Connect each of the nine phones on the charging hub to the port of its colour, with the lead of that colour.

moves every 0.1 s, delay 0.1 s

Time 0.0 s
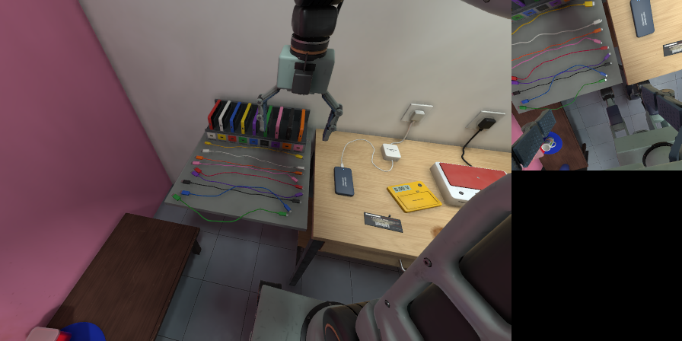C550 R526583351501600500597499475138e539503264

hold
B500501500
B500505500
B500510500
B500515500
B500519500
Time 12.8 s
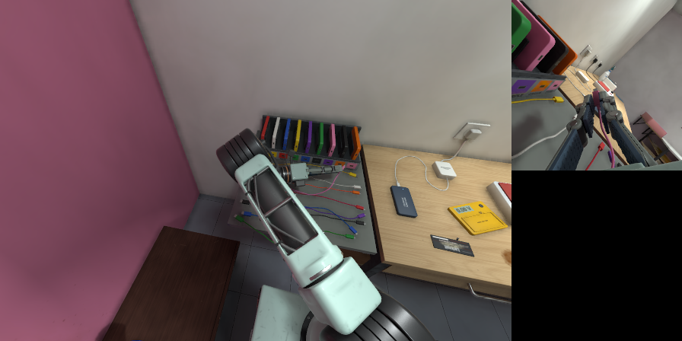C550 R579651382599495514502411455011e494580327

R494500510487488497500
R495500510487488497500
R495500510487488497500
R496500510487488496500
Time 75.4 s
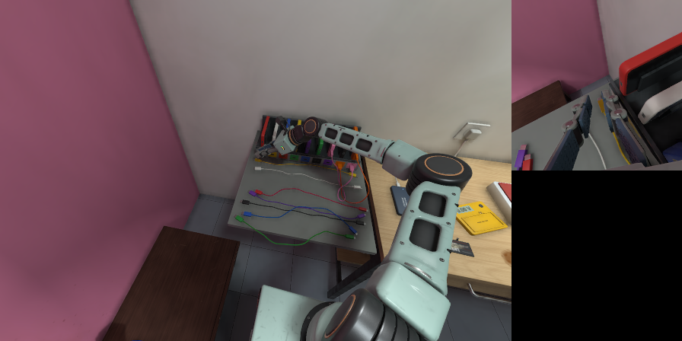C550 R509662414436571530543500590021e599593321

hold
R500500500500500499500
hold
hold
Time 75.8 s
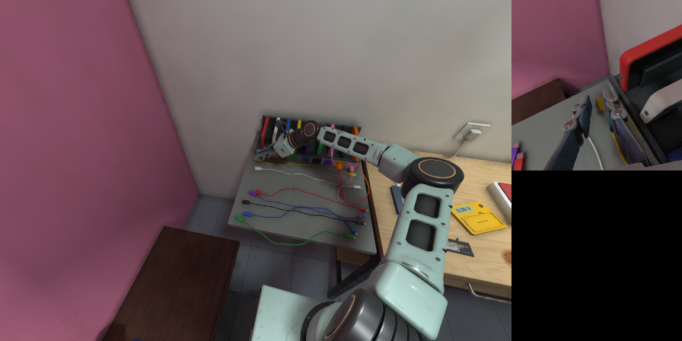C550 R509664414436571530542500591021e598593321

R500505500
R498510501
R498513501500499500500
R499513501
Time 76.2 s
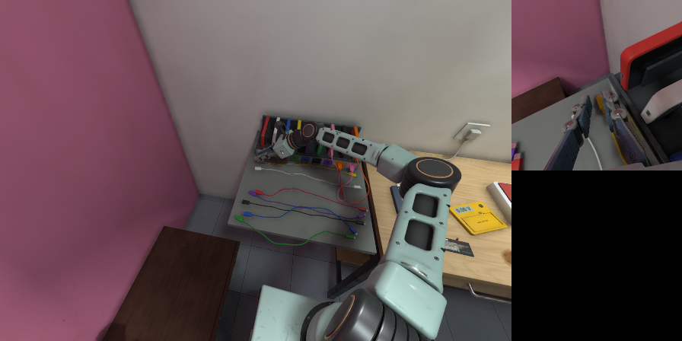C550 R508667414436571530542500591021e597595322

R499512500e498512501
R499510499
hold
hold
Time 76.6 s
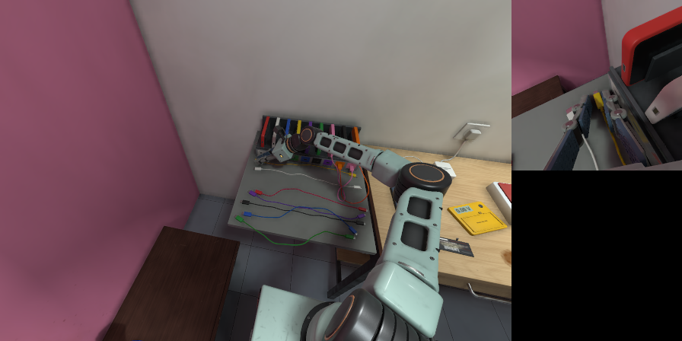C550 R508671414436571529541500591021e597599322

R501501499
R503499499
R504499499
R503499500
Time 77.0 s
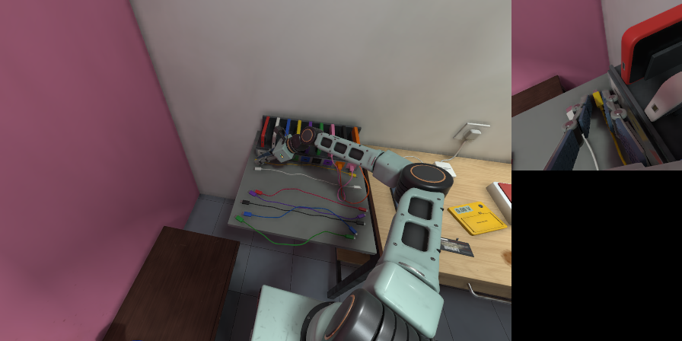C550 R509671414436571529541500591021e598599321

R502500500
R501501500
hold
hold
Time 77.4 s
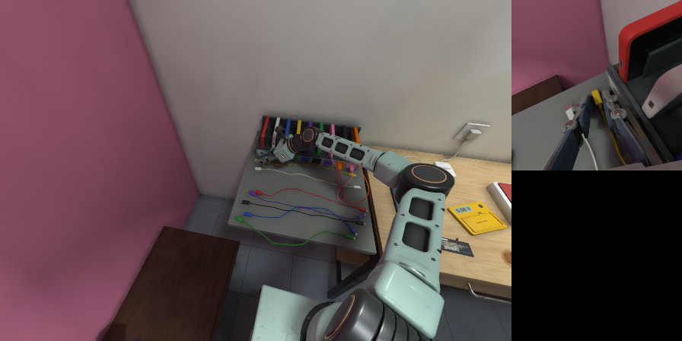C550 R509671414436571529541500591021e598599321

R500501500500500500479
hold
hold
hold
hold
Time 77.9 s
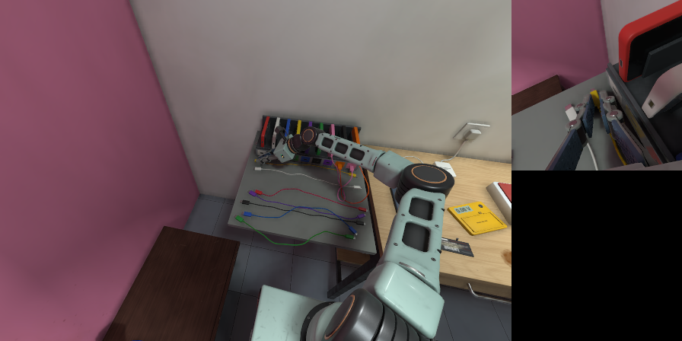C550 R510671414436571529541500591012e598599321

hold
hold
R500499500
R499497499
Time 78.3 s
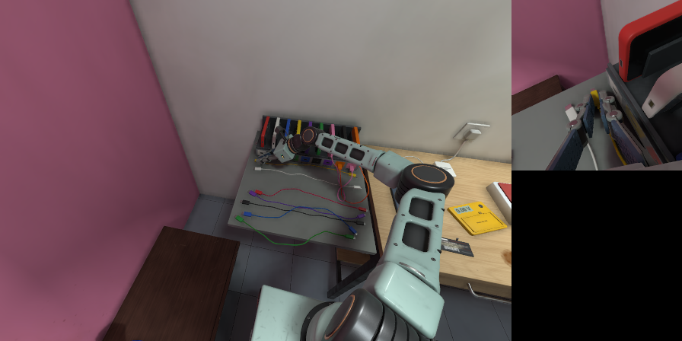C550 R510671414436571529541500591011e598599321

R494489496499501502500
R488481492498502504500
R485475490496505507500
R483472488494508511500
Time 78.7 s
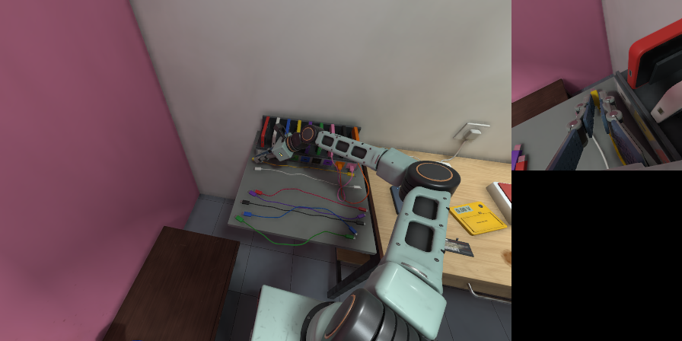C550 R506665411434569530544503590011e599596320

R483471487494509514500
R483471487493509514500
R482470487493509514500e510498491
R482471487493509514500
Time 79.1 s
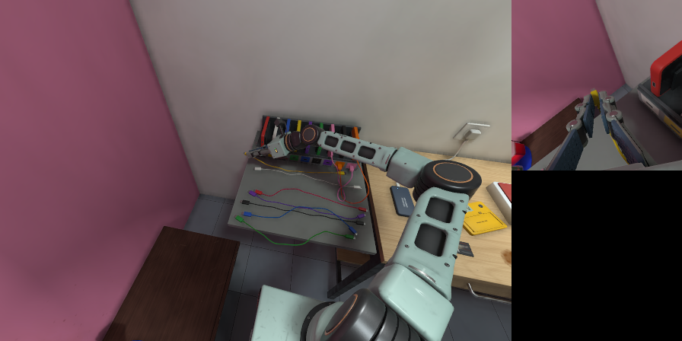C550 R497651405425557534554524580011e604591316

R482471487493510515500
R482471487493510514500
R482471486493509514500
R485471486493509514500
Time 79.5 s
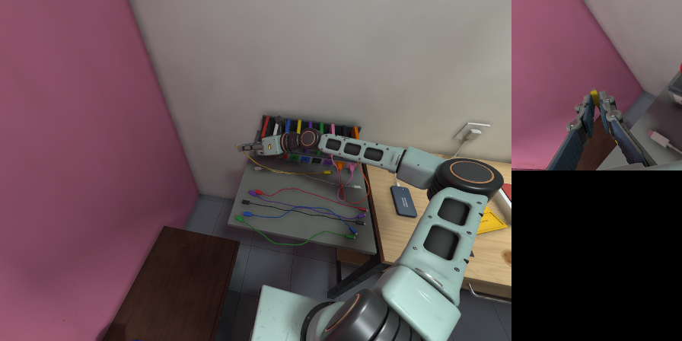C550 R489637399420544540558544568011e607585313

R498475487493509514500
R512482488493509514500
R525495493493509514500
R532507497493510515500
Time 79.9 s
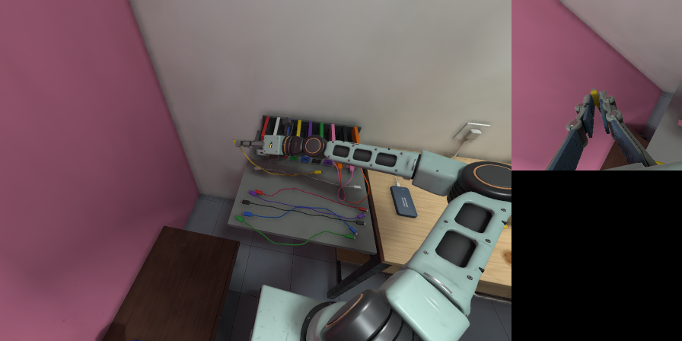C550 R493630394418532548556563554011e614586305

R535513499493510515500
R535514499493509514500
R534515499493509513500
R534515500493510513500
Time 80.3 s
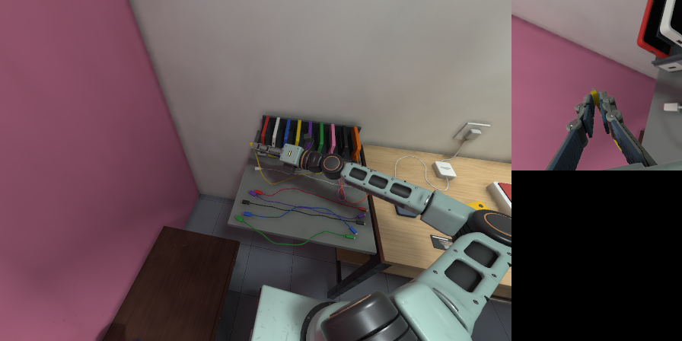C550 R507635394420520557548578540011e621604293

R533514500493510513500
R533513500493510514500
R534513500493510514500
R533513500493509513500
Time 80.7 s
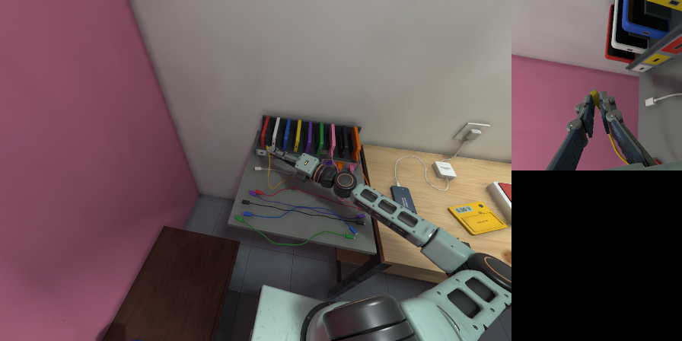C550 R524642394427510568533591523011e622626273

R533513500493509513500
R534513501493510514500
R533513501493510514500e495516476
R531513503493510513500e500503484
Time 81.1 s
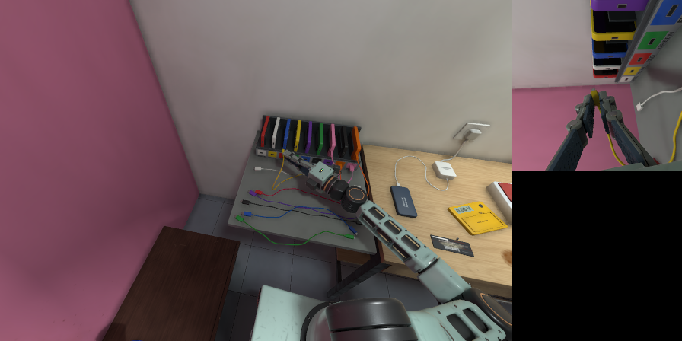C550 R537647394435503576518598511011e620636263

R527514507494509511500e501499493
R522515511495507510500e500500500
R514513515496505507500e499500509
R507510517498503503500e498500514
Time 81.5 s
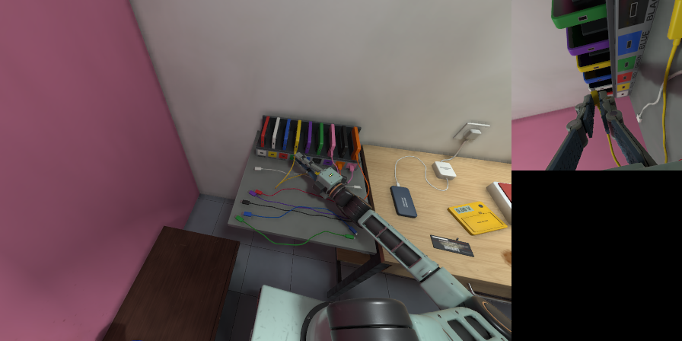C550 R548653397444500583502600501011e619637259

R503506511e498501510
Re499501503
R500499500
hold
